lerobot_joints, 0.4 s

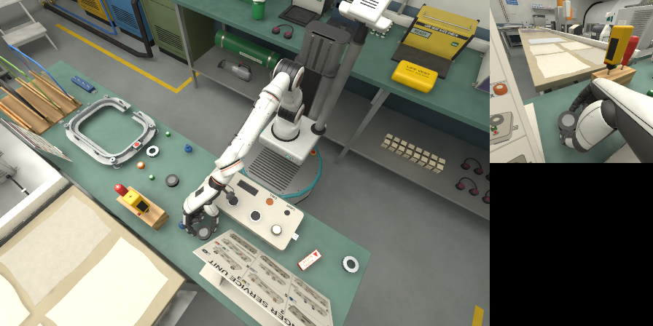R joints -3 18 91 -28 29 66, 815 43 25, 39 38 -84, 71 -70 1, 29, tips 21 31 176, 22 102 177, 9 62 102, -14 57 91, -30 56 82. Torso joints 272. Base. Camera 902 294 926, -41 -28 -87, -58 81 1
{"j1.pos": -2.7, "j2.pos": 18.0, "j3.pos": 90.6, "j4.pos": -28.3, "j5.pos": 29.0, "j6.pos": 66.3, "grip.pos": 22, "thumb_x.pos": 21.4, "thumb_y.pos": 31.0, "thumb_z.pos": 176.1, "index_x.pos": 21.9, "index_y.pos": 101.8, "index_z.pos": 177.5, "middle_x.pos": 9.0, "middle_y.pos": 61.6, "middle_z.pos": 101.9, "ring_x.pos": -13.7, "ring_y.pos": 57.2, "ring_z.pos": 90.7, "little_x.pos": -30.2, "little_y.pos": 55.9, "little_z.pos": 81.9, "t1.pos": 271.7, "forward.pos": 0.0, "left.pos": 0.0, "turn_left.pos": 0.0}

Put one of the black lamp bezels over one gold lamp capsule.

{"j1.pos": -2.7, "j2.pos": 17.2, "j3.pos": 89.5, "j4.pos": -27.6, "j5.pos": 31.1, "j6.pos": 64.3, "grip.pos": 10, "thumb_x.pos": 23.4, "thumb_y.pos": 51.0, "thumb_z.pos": 172.1, "index_x.pos": 23.9, "index_y.pos": 83.8, "index_z.pos": 173.5, "middle_x.pos": 9.0, "middle_y.pos": 61.0, "middle_z.pos": 95.7, "ring_x.pos": -13.7, "ring_y.pos": 58.2, "ring_z.pos": 84.6, "little_x.pos": -29.7, "little_y.pos": 57.4, "little_z.pos": 76.8, "t1.pos": 271.8, "forward.pos": 0.0, "left.pos": 0.1, "turn_left.pos": 0.0}
